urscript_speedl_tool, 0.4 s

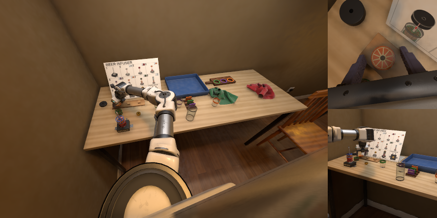R -371 628 613, -46 85 24, 46 0 89, 70. Camera 660, 0 75 66, 100 0 0

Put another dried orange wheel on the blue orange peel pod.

speedl(in_tool([-0.002, 0.001, 0.006, 0.00, 0.00, 0.00]), a=5)
rq_move(155)
